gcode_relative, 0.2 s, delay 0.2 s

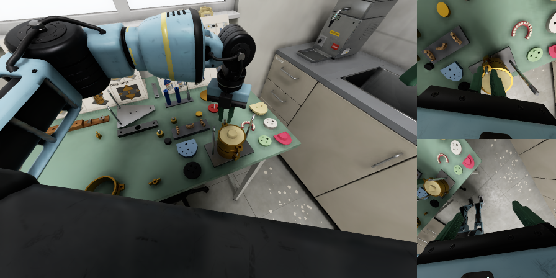R 395 -308 1233, 0 0 -100, 0 -100 0, 110. L 505 1 1003, -1 0 -100, -19 -98 0, 18. Base. Head 8 54. Camera 171 10 1337, 58 8 -81, 14 -99 0

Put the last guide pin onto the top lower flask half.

T2 G91 G1 X-3.6 Y37.5 Z13.1 A0.0 B0.0 C-0.2 S21.8
